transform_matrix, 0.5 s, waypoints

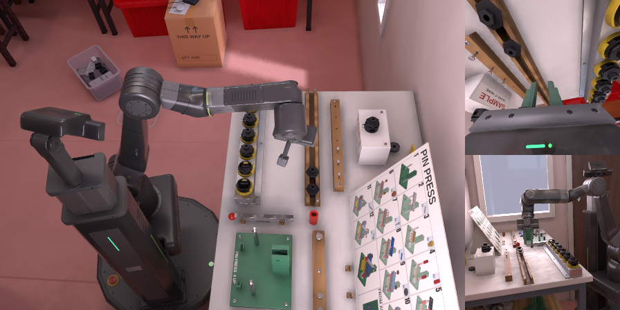R -14 -561 97, 38 -19 -91, 45 89 1, 22. Base. Camera -758 -384 1155, 57 1 -82, -13 -99 -11
matrix: -0.807 0.450 0.382 -0.014 0.410 0.893 -0.186 -0.561 -0.424 0.006 -0.905 0.097; gripper: 0.022
base: 0.000 0.000 0.000

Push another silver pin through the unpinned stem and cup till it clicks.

matrix: -0.578 0.604 0.548 -0.032 0.437 0.797 -0.417 -0.669 -0.689 -0.002 -0.725 0.082
